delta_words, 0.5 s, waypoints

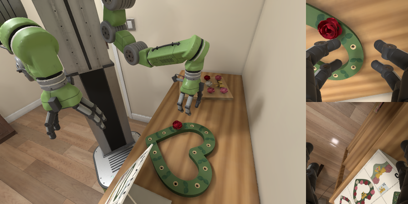R -262 303 315, 0 100 0, 98 0 18, 126, tips 18 -74 147, 18 74 147, -18 74 147, -18 -74 147. L 130 400 493, -1 100 0, 66 1 75, 49, tips 18 33 146, 18 -32 146, -18 -32 146, -18 32 146. Base. Camera 512, -5 58 81, 100 8 0

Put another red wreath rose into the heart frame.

R right 1 tipaway 0 L right 100 down 3 away 165 tipaway 0 open 1t500500500i500499500m500499500r500501500
